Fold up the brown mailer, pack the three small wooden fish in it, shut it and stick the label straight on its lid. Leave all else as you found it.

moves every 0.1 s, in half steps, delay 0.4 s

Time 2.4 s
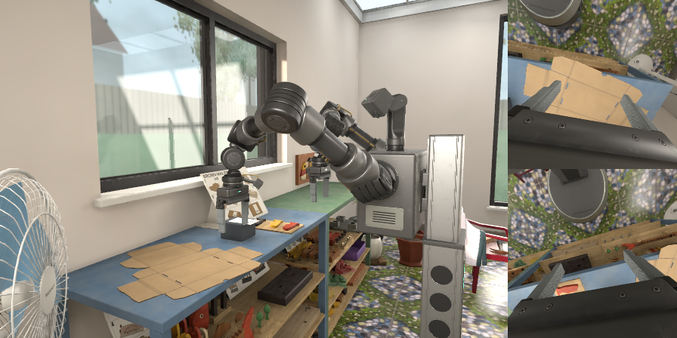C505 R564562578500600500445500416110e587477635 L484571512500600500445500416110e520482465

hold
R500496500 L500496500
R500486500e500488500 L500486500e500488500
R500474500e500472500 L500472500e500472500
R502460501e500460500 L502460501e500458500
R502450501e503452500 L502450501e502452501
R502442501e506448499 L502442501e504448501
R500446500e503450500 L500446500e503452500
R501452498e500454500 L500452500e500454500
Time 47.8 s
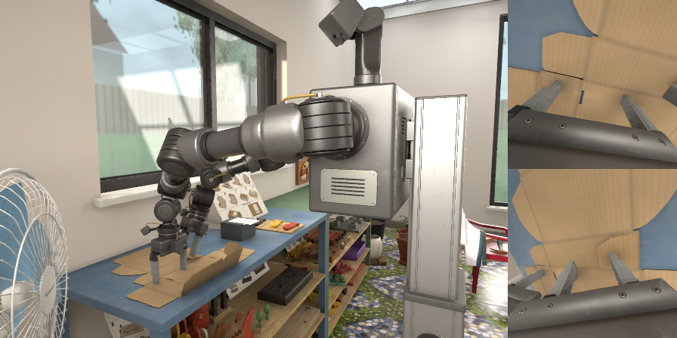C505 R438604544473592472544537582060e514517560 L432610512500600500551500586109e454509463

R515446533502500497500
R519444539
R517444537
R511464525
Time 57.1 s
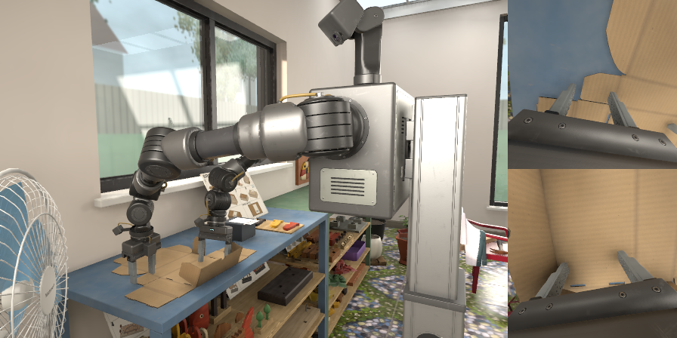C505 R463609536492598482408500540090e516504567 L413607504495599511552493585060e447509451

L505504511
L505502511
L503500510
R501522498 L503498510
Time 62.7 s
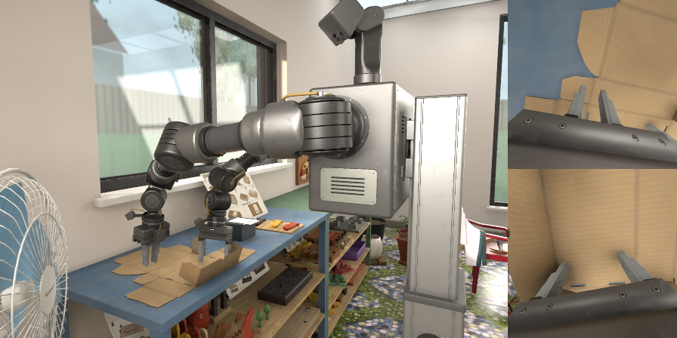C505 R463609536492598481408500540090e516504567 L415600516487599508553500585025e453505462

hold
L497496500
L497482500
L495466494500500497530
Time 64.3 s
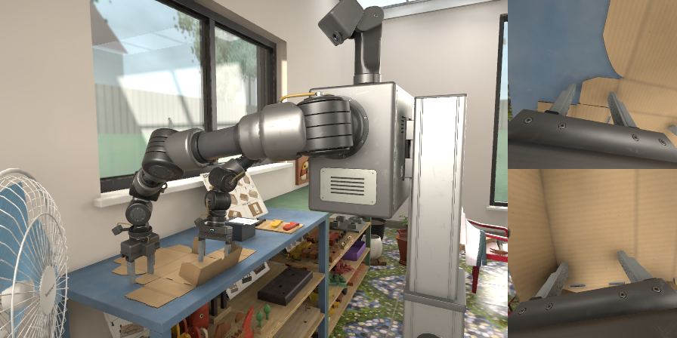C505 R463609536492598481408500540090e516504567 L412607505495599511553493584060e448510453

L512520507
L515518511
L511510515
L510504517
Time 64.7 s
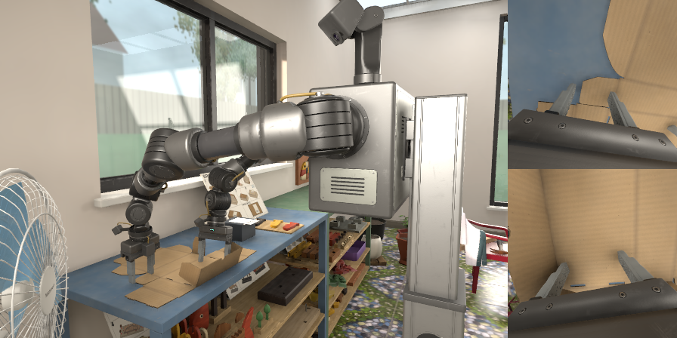C505 R463609536492598482408500540090e516504567 L412607505494599511553493584060e448509453

L508504516
L508504516501500498500
L508502516
L508500516
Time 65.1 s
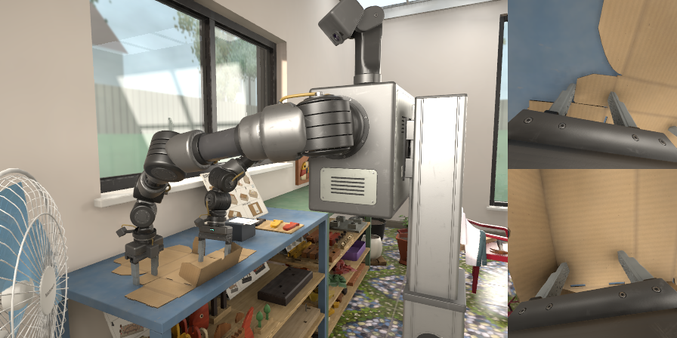C505 R463609536492598482408500540090e516504567 L414609506494599511553494585061e449511454

L508496516
L508492516
L508488516
L510484517505502496500
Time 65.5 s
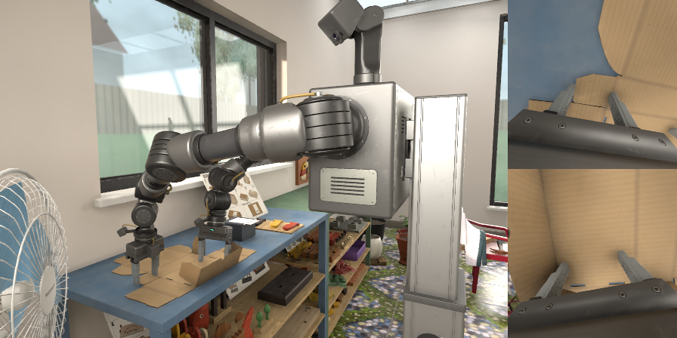C505 R463609536492598482408500540090e516504567 L414610507493599510552495585062e449511455

L510480517506502495500
L513476519509502491500
L513476522511502491500
L515476523511502491500
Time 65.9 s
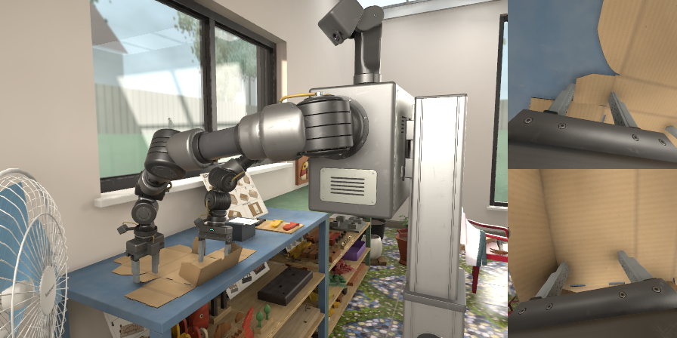C505 R463609536492598482409500540090e516504567 L414608507493599510552495585062e449510455

L513478522513502489500
L504488505514502488500
L490504483515502489500
L478528469514502491500
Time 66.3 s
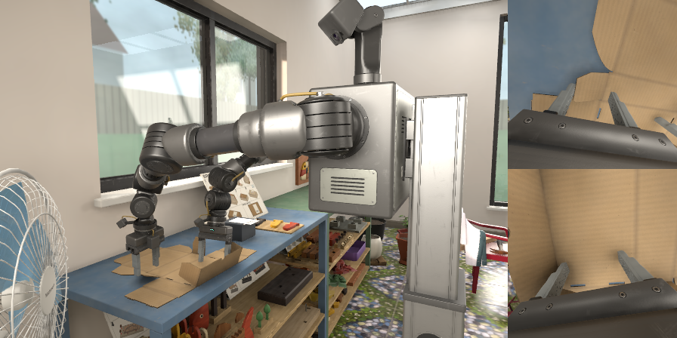C505 R463609536492598482409500540090e516504567 L415602508495599514553491584062e447506452

L478546472514502491500
R501522498 L488548486
L496536499
L505520514
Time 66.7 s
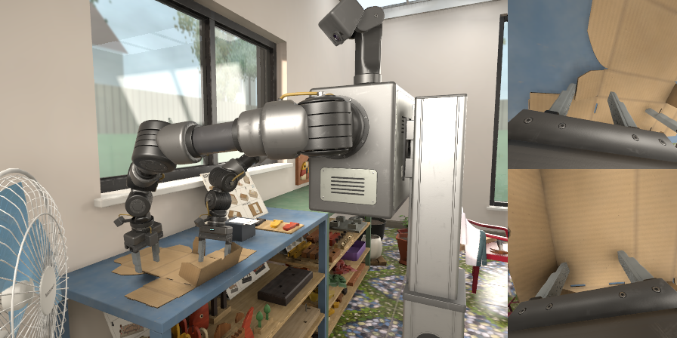C505 R463609536492598481409500540090e516504567 L416600508501598521553482583060e444505446

L509510519501500498500
L507496518505500496500
R501522498 L505488514512502494500
L501474508518502489500
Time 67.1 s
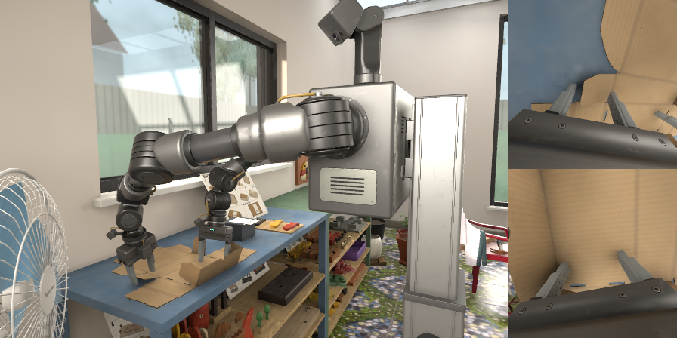C505 R463609536492598482409500540090e516504567 L414608505505596527553475581060e443511442

L501462508523504485500
L505454514525504483500
L511454523525504483500
L518460533519502487500
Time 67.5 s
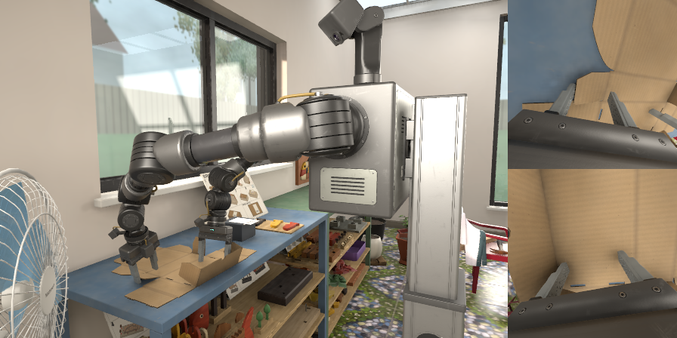C505 R463609536492598482409500540090e516504567 L415606507507595531553470579060e443511441

L524470542514502491500
L528484550
L528496553
L528508550
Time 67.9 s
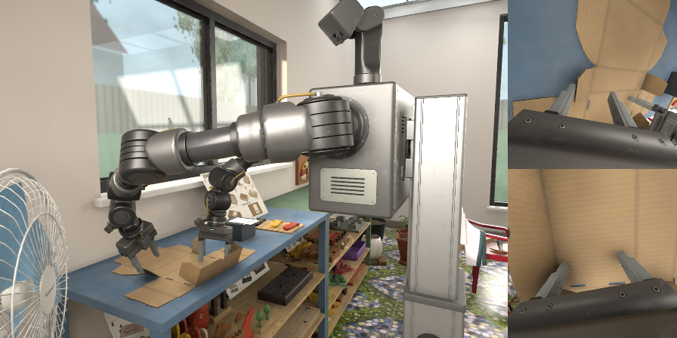C505 R463609536492598482409500540090e516504567 L416598509516588544551454573060e441510433

L526516546
L522526541496498502500
L518532536492498504500
L515538531488498506500
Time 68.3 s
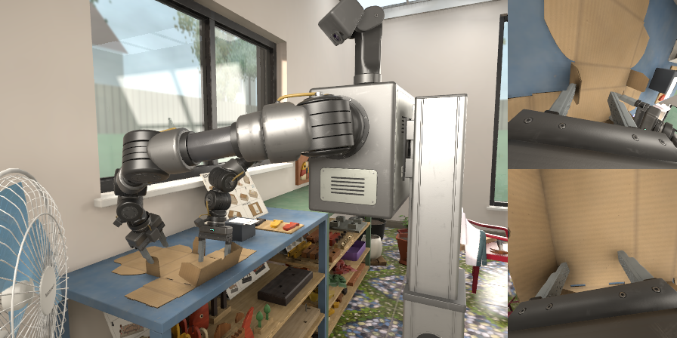C505 R463609536492598482409500540090e516504567 L423593519520584550550448569060e441510435

L511542525486498509500
L507540520481498513500
L505532514478498513500
L501520508483498510500
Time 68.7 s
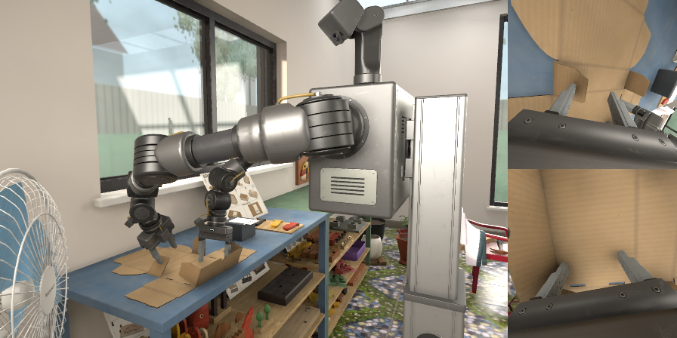C505 R463609536492598482409500540090e516504567 L427597526519586548550450571060e444512443

L498506503
L492486494496498502500
L486466485495498504500
L480452476
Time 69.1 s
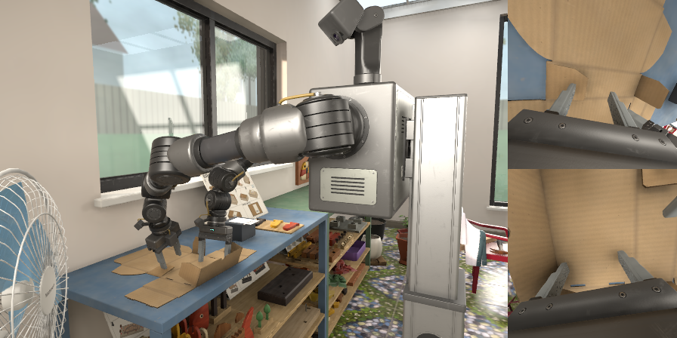C505 R463609536492598482409500540090e516504567 L429604530511593535553465577060e450513455

L472454470495500504465
L453484456483498513500
L436518446470496525500
L444532452466494530500
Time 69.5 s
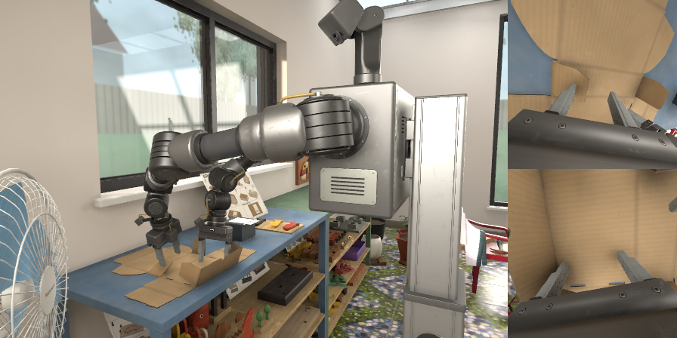C505 R463609536492598482409500540090e516504567 L428600528507594532553469579060e450511456

L464526468470494528500e526498549
L482516484480496517500
hold
hold
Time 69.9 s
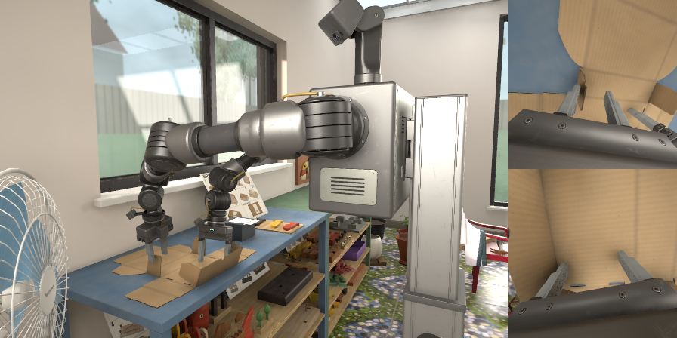C505 R463609536492598482409500540090e516504567 L421597520499597523553481582044e448505455

hold
hold
hold
hold
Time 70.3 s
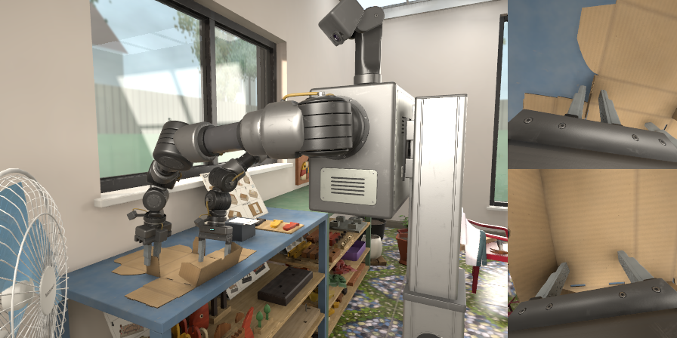C505 R463609536492598482409500540090e516504567 L416600516486599508552500585025e452505462

L499506502
hold
hold
L497502500
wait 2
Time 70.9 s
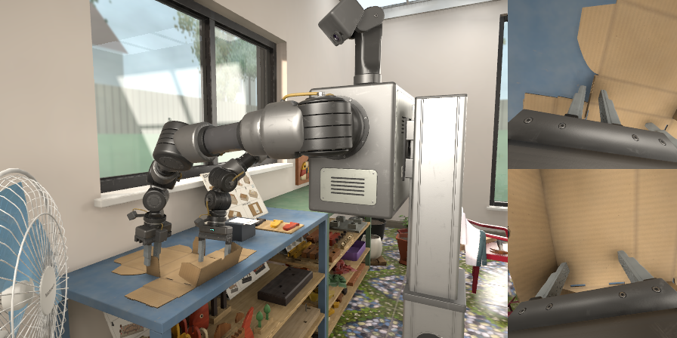C505 R463609536492598482409500540090e516504567 L416600516486599508552500585025e452505462

L496504502500500500495
hold
hold
L497502500500500500495
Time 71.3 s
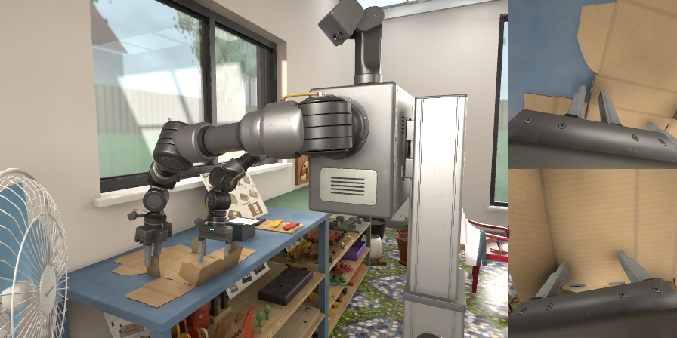C505 R463609536492598482409500540090e516504567 L416600516486599508552500585025e452505461

hold
L497502500500500500495
hold
L498504503498500499497
